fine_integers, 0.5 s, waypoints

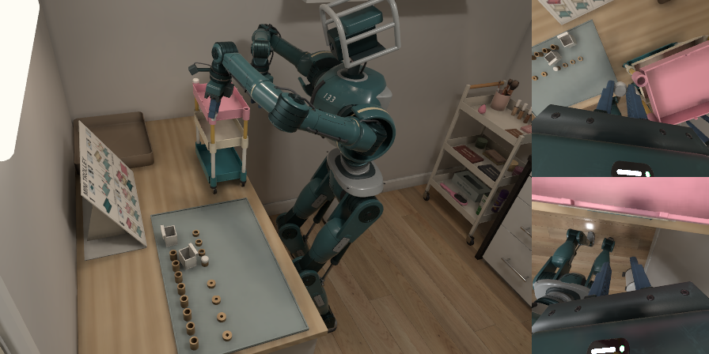R 302 -197 297, 1 0 -100, 48 -88 0, 34. L 489 8 378, 16 -8 -98, -44 -90 0, 23. Base. Camera 608 1200 1049, -20 -76 -61, -98 20 7
30243,-19689,29708,30413,7837,170,3414,48940,805,37760,30069,-6950,2691,2252,0,0,0

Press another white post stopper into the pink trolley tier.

30247,-19698,29703,30422,7839,170,3414,47973,-2923,39564,29705,-8110,2654,46,-25,-13,-5
